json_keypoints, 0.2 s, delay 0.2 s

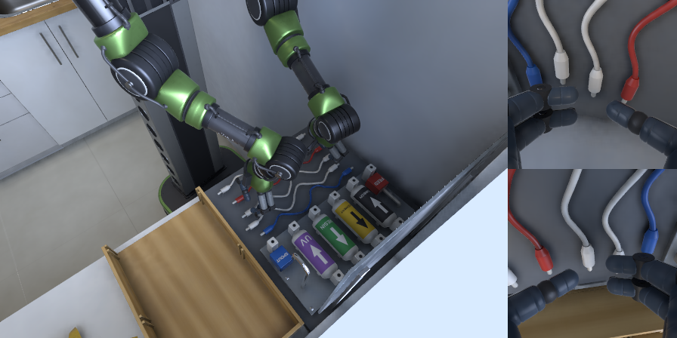R 436 -114 40, 5 -32 -95, 99 -11 9, 24, tips 0 -21 129, 12 20 131, -12 20 131. L 469 180 40, 12 30 -95, -99 11 -9, 25, tips 0 21 129, 12 -20 130, -12 -20 130. Base. Camera 744 -357 808, -42 36 -83, 69 72 -4
{"right": {"points": [429.5, -75.9, 153.6, 413.7, -111.7, 38.0, 457.5, -116.3, 41.9], "thumb": [0.0, -21.2, 129.3], "index": [11.5, 20.2, 130.5], "middle": [-11.5, 20.2, 130.5]}, "left": {"points": [454.5, 144.2, 154.0, 446.5, 182.5, 38.3, 490.7, 177.5, 42.3], "thumb": [0.0, 21.2, 129.3], "index": [11.5, -20.5, 130.2], "middle": [-11.5, -20.5, 130.2]}, "base": [0.0, 0.0, 0.000]}

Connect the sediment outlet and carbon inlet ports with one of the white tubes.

{"right": {"points": [431.5, -75.7, 153.5, 415.6, -111.5, 37.9, 459.8, -116.2, 41.9], "thumb": [0.0, -21.4, 129.4], "index": [11.5, 20.5, 130.6], "middle": [-11.5, 20.5, 130.6]}, "left": {"points": [456.7, 144.4, 152.8, 448.4, 182.6, 37.1, 493.0, 177.6, 41.0], "thumb": [0.0, 21.4, 129.4], "index": [11.5, -20.8, 130.3], "middle": [-11.5, -20.8, 130.3]}, "base": [0.1, 0.1, 0.000]}
